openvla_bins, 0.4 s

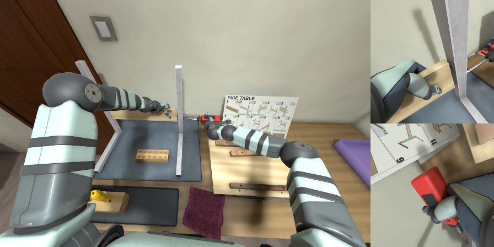R 132 -54 751, -11 -84 53, 2 54 84, 6, tips 17 28 100, 18 50 102, 4 43 101, -10 51 101. L -85 -53 723, 45 60 66, -5 75 -66, 9, tips 8 -22 104, 17 -43 105, 3 -43 105, -10 -43 103. Base. Head 6 48. Camera 698, 1 -65 -76

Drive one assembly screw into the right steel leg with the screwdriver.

128 128 128 128 128 128 0 128 128 128 128 128 128 128 129 129 128 128 128 129 128 128 128 128 128 0 129 128 128 128 128 128 128 128 128 128 128 128 128 128 128 128 128
